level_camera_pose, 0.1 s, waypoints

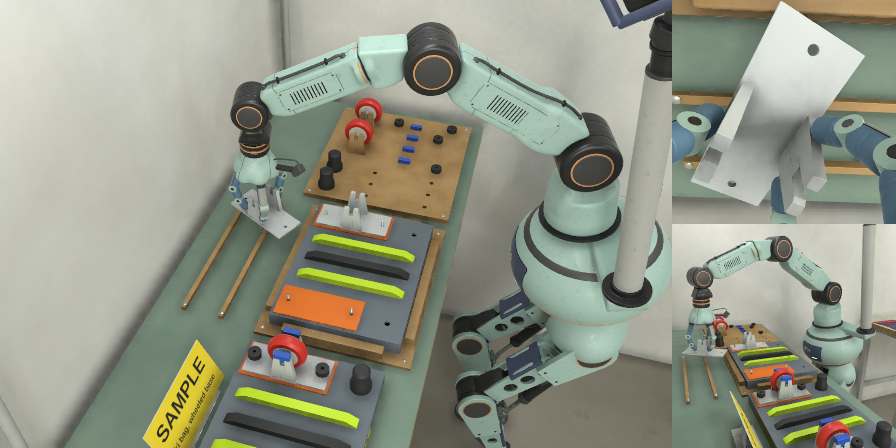R -155 995 1133, 0 100 0, -69 0 -72, 58, tips 0 -50 146, 26 14 149, -27 15 149. Base. Camera 1074, 1 68 73, 100 -1 0
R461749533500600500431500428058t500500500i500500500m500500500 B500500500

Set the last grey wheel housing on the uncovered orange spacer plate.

R469745521500600500403500476043t500504500i493497498m507497498
